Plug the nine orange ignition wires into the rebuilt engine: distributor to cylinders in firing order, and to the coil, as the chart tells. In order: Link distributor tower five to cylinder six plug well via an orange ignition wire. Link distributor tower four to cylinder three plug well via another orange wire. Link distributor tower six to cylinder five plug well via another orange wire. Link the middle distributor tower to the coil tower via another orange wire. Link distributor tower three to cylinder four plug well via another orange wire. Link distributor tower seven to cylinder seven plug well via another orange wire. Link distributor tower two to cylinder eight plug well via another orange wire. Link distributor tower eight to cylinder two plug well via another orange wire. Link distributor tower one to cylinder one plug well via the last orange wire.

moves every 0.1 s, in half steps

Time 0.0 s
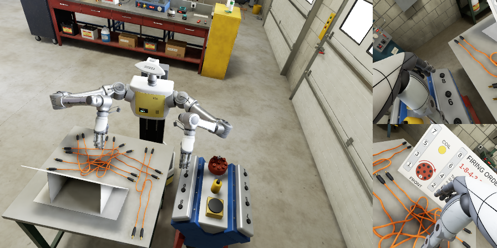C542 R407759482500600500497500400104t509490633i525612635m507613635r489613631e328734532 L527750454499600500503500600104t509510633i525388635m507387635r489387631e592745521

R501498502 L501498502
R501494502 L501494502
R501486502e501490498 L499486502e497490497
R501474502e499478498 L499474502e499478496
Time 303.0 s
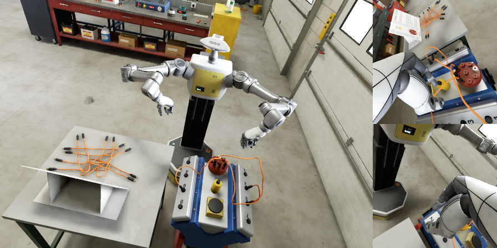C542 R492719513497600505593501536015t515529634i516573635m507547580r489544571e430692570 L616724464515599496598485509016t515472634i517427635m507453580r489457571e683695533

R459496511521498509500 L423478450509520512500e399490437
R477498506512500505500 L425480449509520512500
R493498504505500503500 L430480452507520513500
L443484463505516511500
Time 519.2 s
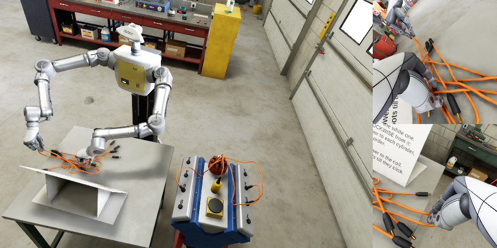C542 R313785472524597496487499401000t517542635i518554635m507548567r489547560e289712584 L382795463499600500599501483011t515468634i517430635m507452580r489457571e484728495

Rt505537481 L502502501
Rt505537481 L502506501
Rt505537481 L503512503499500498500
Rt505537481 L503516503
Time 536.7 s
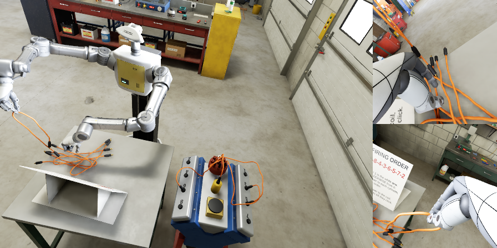C542 R299716477524597497487500401000t517542635i518554635m507548567r489547560e286677593 L360784475500600500600500490011t515469634i517430635m507453580r489456571e469724495

Rt505537481
Rt505537481
Rt505537481
Rt505537481
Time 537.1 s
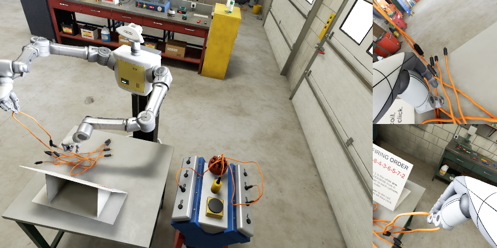C542 R299716477524597497487500401000t517542635i518554635m507548567r489547560e286677593 L360784475500600500600500490011t515469634i517430635m507453580r489456571e469724495

Rt505537481
Rt505537481
Rt505537481
Rt505537481
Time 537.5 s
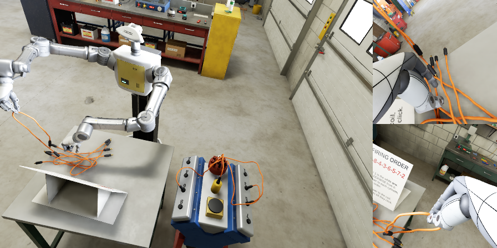C542 R299716477524597497487500401000t517542635i518554635m507548567r489547560e286677593 L360784475500600500600500490011t515469634i517430635m507453580r489456571e469724495

Rt505537481
Rt505537481
Rt505537481
Rt505537481
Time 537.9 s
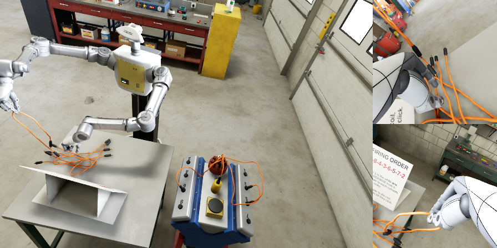C542 R299716477524597497487500401000t517542635i518554635m507548567r489547560e286677593 L360784475500600500600500490011t515469634i517430635m507453580r489456571e469724495

Rt505537481
Rt505537481
Rt505537481
Rt505537481
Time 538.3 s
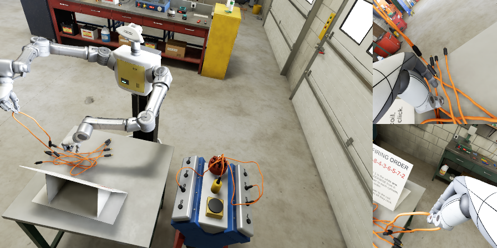C542 R299716477524597497487500401000t517542635i518554635m507548567r489547560e286677593 L360784475500600500600500490011t515469634i517430635m507453580r489456571e469724495

Rt505537481
Rt505537481
Rt505537481
Rt505537481
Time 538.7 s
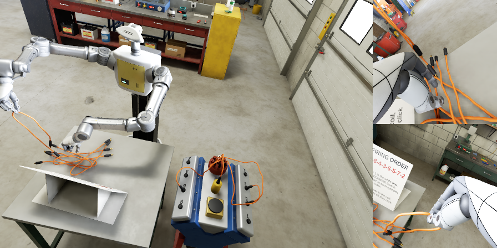C542 R299716477524597497487500401000t517542635i518554635m507548567r489547560e286677593 L360784475500600500600500490011t515469634i517430635m507453580r489456571e469724495

Rt505537481
Rt505537481
Rt505537481
Rt505537481
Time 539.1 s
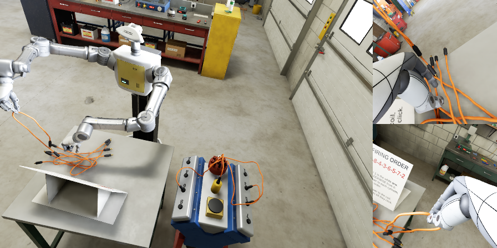C542 R299716477524597497487500401000t517542635i518554635m507548567r489547560e286677593 L360784475500600500600500490011t515469634i517430635m507453580r489456571e469724495

Rt505537481
Rt505537481
Rt505537481
Rt505537481
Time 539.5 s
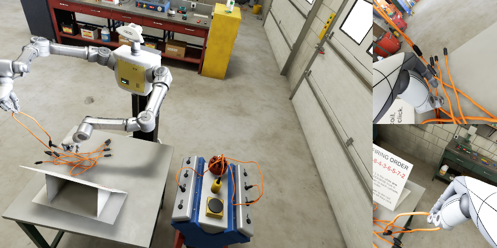C542 R299716477524597497487500401000t517542635i518554635m507548567r489547560e286677593 L360784475500600500600500490011t515469634i517430635m507453580r489456571e469724495

Rt505537481
Rt505537481
R503496503t505537481 Lt500502500i500498500
R503492503t505537481 L509492502500496500500
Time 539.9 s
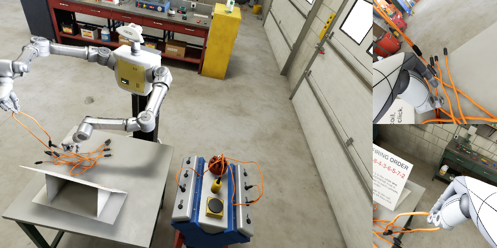C542 R299716477524597497487500401000t517542635i518554635m507548567r489547560e286677593 L360784475500600501600500490012t515469634i517429635m507453580r489456571e469724495

R503486503t505537481 L516484500498492501500
R502476501t505537481 L528474495498486501500
R502468501t505537481 L535466493500482500500
R502462501t505537481 L537468492500476500500e537486492
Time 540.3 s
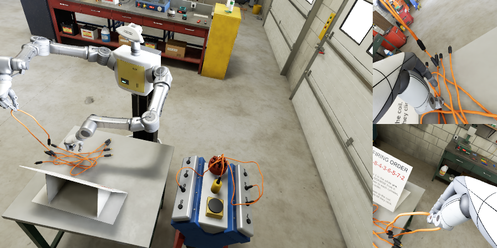C542 R299712477524597497487500401000t517542635i518554635m507548567r489547560e286676593 L366779474500600500600500501014t515470634i517428635m507453580r489456571e475722494

R501460504498500501500t505537481 L537474492500470500500e535488493
R499460504t505537481e508482490 L533484493500466500500
R501458504t505537481 L529492492500464500500
R505454503t505537481 L527496493500462500500
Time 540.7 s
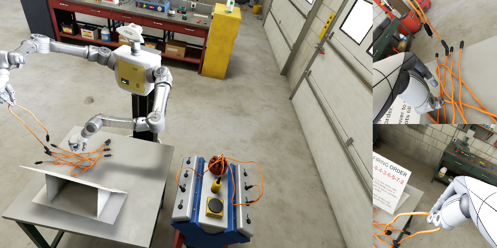C542 R298704478524597496487499401000t517542635i518554635m507548567r489547560e287672593 L372776472500600500597500526014t515470634i517428635m507453580r489456571e483721493

R509454504t505537481 L529496492500462500500
R514450505t505537481 L529496492500462500500
R519446508t505537481 L527496493500462500500
R521444509t505537481 L529496492499462498500
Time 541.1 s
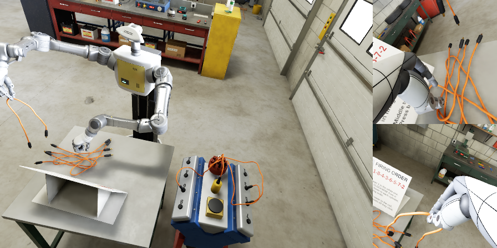C542 R300694479524597496487500401000t517542635i518554635m507548567r489547560e289669592 L378775470500600500586500552014t515470634i517428635m507453580r489456571e488725494

R521448509t505537481 L529496492498462499500
R518460506t505537481 L527496493498462501500
R513474503t504536481i507466480 L527496491500464500500
R507486502t504536481 L527496493500464500500
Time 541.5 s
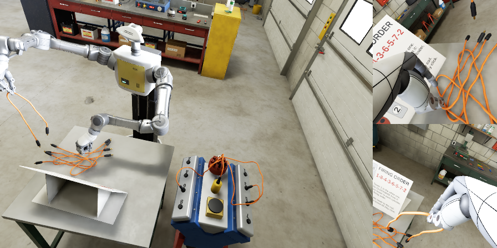C542 R303687479524597496487499401000t517543634i518553635m507548567r489547560e290666591 L383775468500600500569500573014t515470634i517428635m507453580r489456571e490729496

Rt504536481 L529496492499462498500
Rt505536481 L529496492499462498500e494504502
Rt505537481 L527496493499462498500
Rt505537481 L527496493500464500500
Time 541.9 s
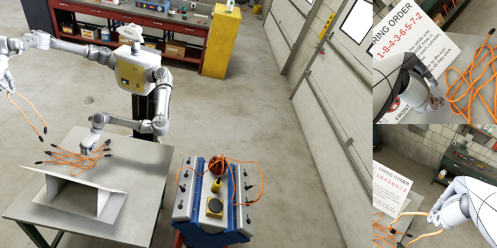C542 R303686480524597496487500401000t517543634i518553635m507548567r489547560e290665591 L389774466500600500546500589014t515470634i517428635m507453580r489456571e490731496

Rt505537481 L525496493500466500500
Rt505537481 L519498495499474498500
Rt505537481 L512498499499484498500
Rt505537481 L508498500499492498500
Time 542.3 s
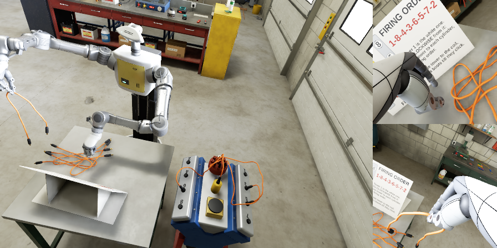C542 R303687480524597496487500401000t517543634i518553635m507548567r489547560e290665591 L392774465500600500531500595014t515470634i517428635m507453580r489456571e489732497

Rt505537481
Rt505537481
Rt505537481
Rt505537481
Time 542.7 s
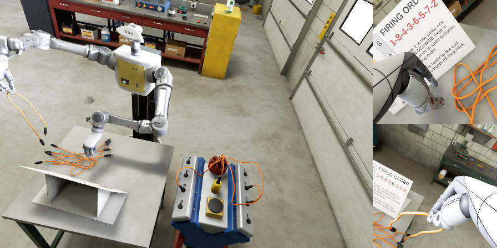C542 R303687480524597496487500401000t517543634i518553635m507548567r489547560e290666591 L392774465501600500530500595014t515470634i517428635m507453580r489456571e489732497

Rt505537481
Rt505537481
Rt505537481
Rt505537481
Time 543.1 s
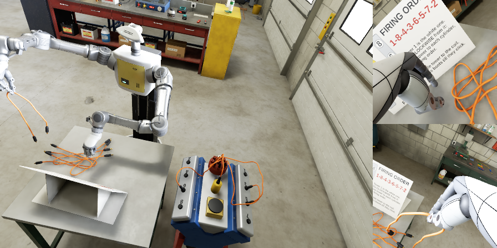C542 R303687480524597496487500401000t517543634i518553635m507548567r489547560e290666591 L392774465501600500530500595014t515470634i517428635m507453580r489456571e489732497

Rt505537481 L502498501
Rt505537481
Rt505537481
Rt505537481
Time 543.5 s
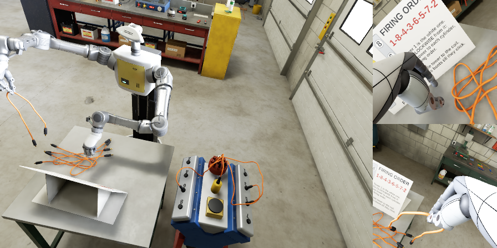C542 R303687480524597496487500401000t517543634i518553635m507548567r489547560e290666591 L392774465501600500530500595014t515470634i517428635m507453580r489456571e489732497

Rt505537481
Rt505537481
Rt505537481
Rt505537481
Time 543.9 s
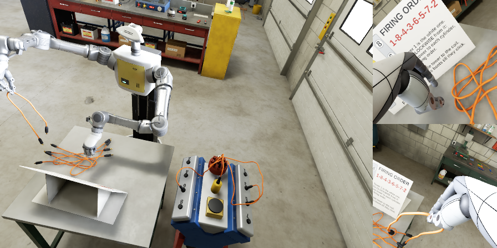C542 R303687480524597496487500401000t517543634i518553635m507548567r489547560e290666591 L392774465501600500530500595014t515470634i517428635m507453580r489456571e489732497

Rt505537481
Rt505537481 L501502502
Rt505537481 L497508505
Rt505537481 L493520506501502502500
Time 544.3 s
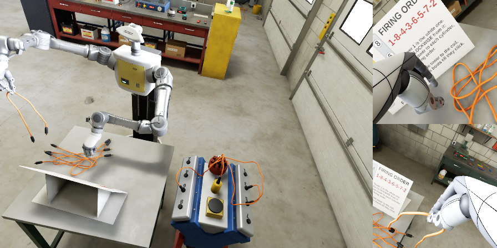C542 R303687480524597496487500401000t517543634i518553635m507548567r489547560e290666591 L391775465501600500530500595014t515470634i517428635m507453580r489456571e488733497

Rt505537481 L486536510501506502500
Rt505537481 L481546513e484522508
Rt505537481 L479554514498506501500e482524509
Rt505537481 L478552512498508501500
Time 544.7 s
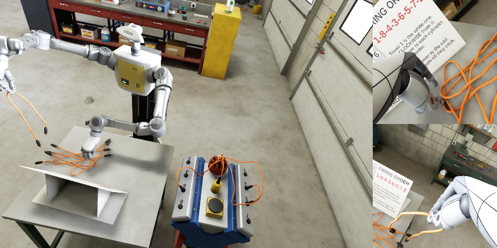C542 R303687480524597496487500401000t517543634i518553635m507548567r489547560e290666591 L387786467501600500534500594014t515470634i517428635m507453580r489456571e485737499

Rt505537481 L482550511501506502500
Rt505537481 L488542509501504502500
Rt505537481 L496536507
Rt505537481 L501530504
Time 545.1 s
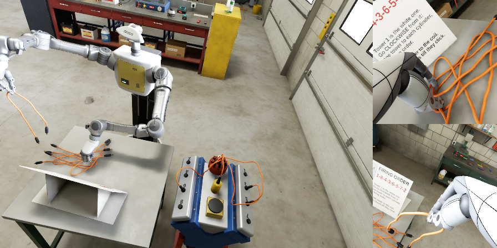C542 R303687480524597496487500401000t517543634i518553635m507548567r489547560e290666591 L384795469500600500537500593014t515470634i517428635m507453580r489456571e483742501

Rt505537481 L502526501
Rt505537481 L502522501
Rt505537481 L502516501
Rt505537481 L502508501
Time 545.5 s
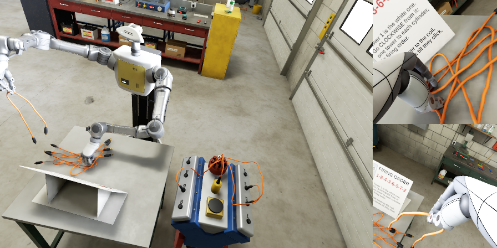C542 R303687480524597496487500401000t517543634i518553635m507548567r489547560e290666591 L384799469500600500537500593014t515470634i517428635m507453580r489456571e483745502

Rt505537481 L502502501
Rt505537481
Rt505537481
Rt505537481
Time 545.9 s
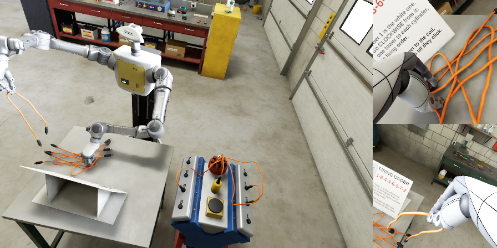C542 R303687480524597496487500401000t517543634i518553635m507548567r489547560e290666591 L384799469500600500537500593014t515470634i517428635m507453580r489456571e483745502

Rt505537481
Rt505537481 Lt501497500i500502500
Rt505537481 Lt501495500i500504500
Rt505537481 Lt501495500
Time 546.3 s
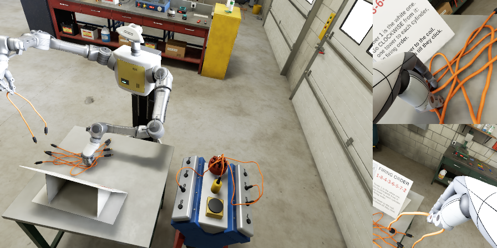C542 R303687480524597496487500401000t517543634i518553635m507548567r489547560e290666591 L384799469500600500537500593009t516467634i517431635m507453580r489456571e483745502

Rt505537481 Lt501496500i500504500
Rt505537481 Lt501496500i500504500
Rt505537481 Li500504500
Rt505537481 Lt500496500i500504500
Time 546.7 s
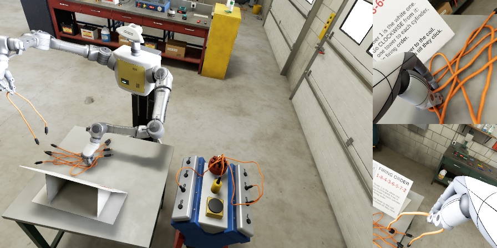C542 R303687480524597496487500401000t517543634i518553635m507548567r489547560e290666591 L384799469500600500537500593003t516463634i517435635m507453580r489456571e483745502

Rt505537481 Lt500496500i500504500
Rt505537481 Li501505500
Rt505537481 Lt501496500i501505500
Rt505537481 Lt501496500i501505500
